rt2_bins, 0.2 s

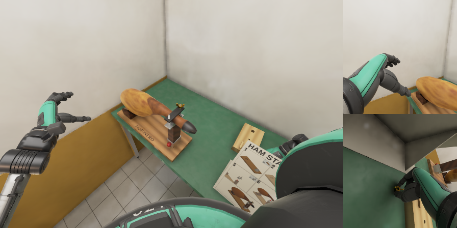R 204 -555 16, 19 1 -98, -15 99 -1, 4, tips 14 32 125, 16 60 126, 6 44 69, -10 40 61, -21 40 55. L 491 211 389, 71 -42 -57, -71 -41 -58, 93, tips 15 7 124, 21 -100 125, 4 -101 126, -12 -101 122, -27 -99 105. Base. Head -16 48. Camera 76 -22 725, 64 -18 -74, -27 -96 0

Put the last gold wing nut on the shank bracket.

0 128 128 129 128 128 128 255 128 128 128 128 128 128 128 128 127 128 128 127 128 129 127 128 128 128 128 128 128 8 128 128 128 128 128 128 128 128 128 128 128 128 128 128 128 128 128 128 128 128
